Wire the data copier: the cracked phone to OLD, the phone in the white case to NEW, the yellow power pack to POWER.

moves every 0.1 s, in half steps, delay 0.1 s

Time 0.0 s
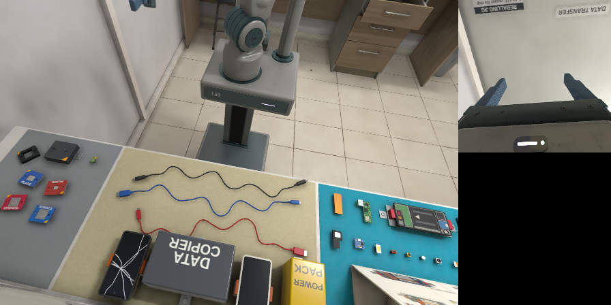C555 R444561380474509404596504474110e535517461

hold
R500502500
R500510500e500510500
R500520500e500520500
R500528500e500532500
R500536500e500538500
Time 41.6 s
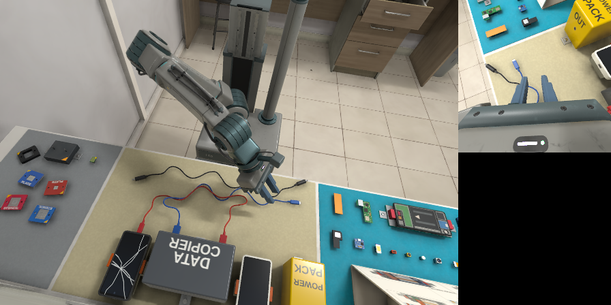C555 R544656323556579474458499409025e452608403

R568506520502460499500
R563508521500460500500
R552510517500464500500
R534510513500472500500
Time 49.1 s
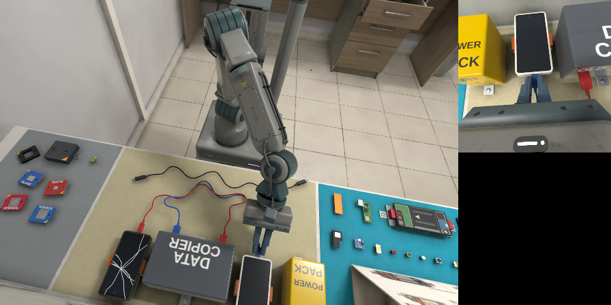C555 R529665288488577438402499519010e505585398

R495498464
R495498464
hold
hold
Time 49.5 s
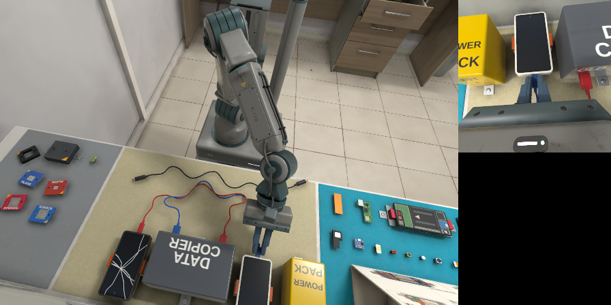C555 R529665288488577438402499519010e505585398

R499498485493500499500
R501500502499500498500
R503500505
R500500504
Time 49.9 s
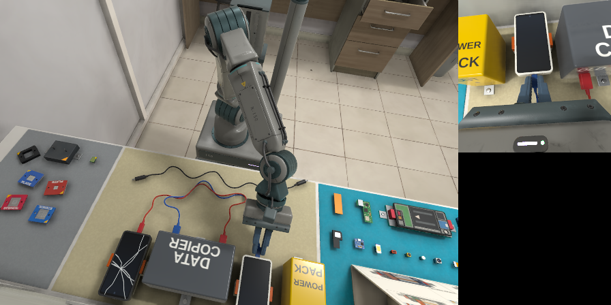C555 R529665288488577438402500519010e506584400

hold
hold
R499500503502500499513
hold
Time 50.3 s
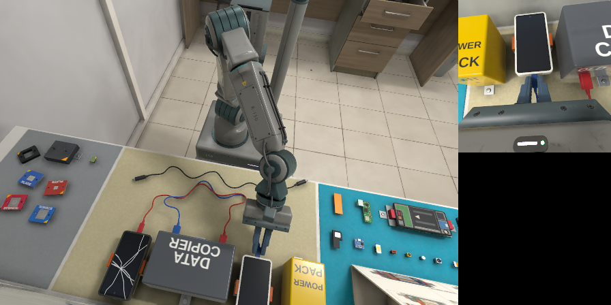C555 R529665288488577438402500518019e506584400

hold
hold
R503490505501498502500
R506476515501492502500
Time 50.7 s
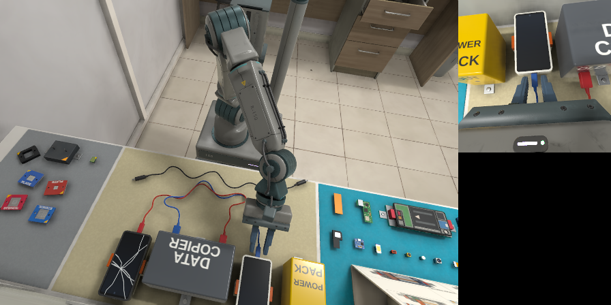C555 R529665289489578438402500518023e506584401

R513468525500482500500
R518470534500470500500
R521478534502466499500e518490554
R519488531502466499500e521492543
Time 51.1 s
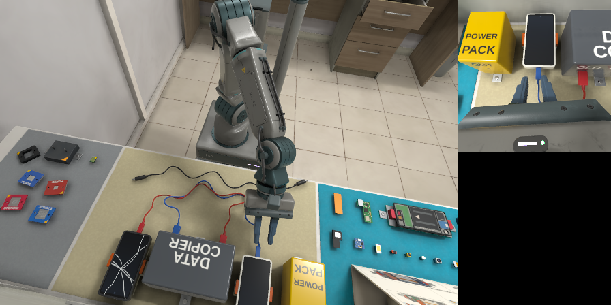C555 R533658295500578437400500500023e510582411

R516494526502470499500e533494537
R515500524503472501500e560494531
R516498521501476502500e567498528
R514496518500478500500e551500523
